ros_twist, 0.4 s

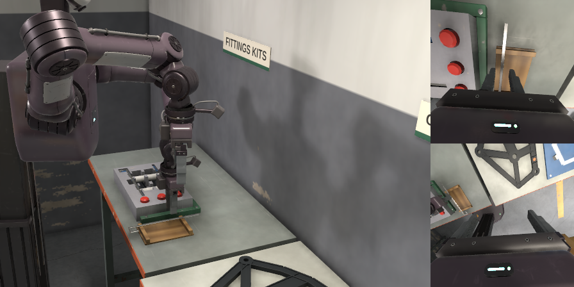R 361 -259 1158, 0 0 -100, 0 -100 0, 110. L 351 68 869, 0 0 -100, 30 -95 0, 29. Base. Camera 306 -1290 1630, 12 92 -37, 99 -12 3

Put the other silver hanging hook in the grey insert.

right_twist: {linear: {x: 0.000, y: 0.000, z: 0.000}, angular: {x: 0.00, y: 0.00, z: 0.00}}
right_gripper: {position: 0.110}
left_twist: {linear: {x: -0.059, y: -0.016, z: -0.063}, angular: {x: 0.00, y: 0.00, z: 0.00}}
left_gripper: {position: 0.029}
cmd_vel: {linear: {x: 0.000, y: 0.000}, angular: {z: 0.000}}
